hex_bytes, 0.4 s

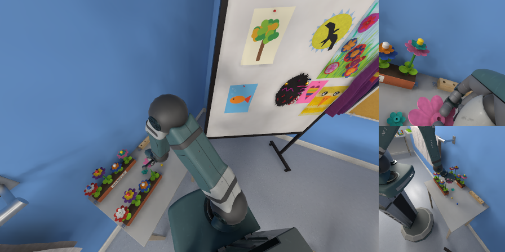R -252 754 372, -17 98 -11, -57 0 82, 3, tips 18 33 106, 18 59 108, 6 43 65. Base. Camera 962, 0 74 67, 100 0 0

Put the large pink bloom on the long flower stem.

82577D81181F8197E2FF7800800800800800800800800800800800800
